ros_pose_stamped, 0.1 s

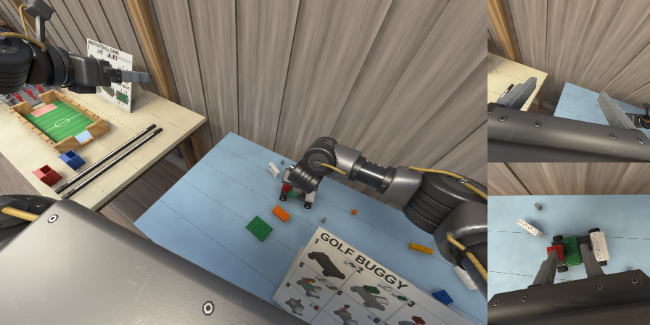R 572 14 102, 50 5 -86, 10 -100 0, 41. L 425 476 491, 88 -4 -48, -3 -100 3, 110. Base. Camera 120 34 717, 58 25 -78, 40 -92 0
right_pose: {position: {x: 0.5721, y: 0.0140, z: 0.1021}, orientation: {x: -0.964, y: -0.046, z: -0.262, w: 0.013}}
right_gripper: {position: 0.0414}
left_pose: {position: {x: 0.4251, y: 0.4762, z: 0.4906}, orientation: {x: 0.860, y: -0.004, z: 0.510, w: 0.018}}
left_gripper: {position: 0.1100}
base: {forward: 0.0000, left: 0.0000, turn_left: 0.000}

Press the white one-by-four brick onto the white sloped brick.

right_pose: {position: {x: 0.5648, y: -0.0484, z: 0.1090}, orientation: {x: -0.963, y: -0.072, z: -0.257, w: 0.018}}
left_pose: {position: {x: 0.4254, y: 0.4740, z: 0.4914}, orientation: {x: 0.860, y: -0.005, z: 0.510, w: 0.017}}
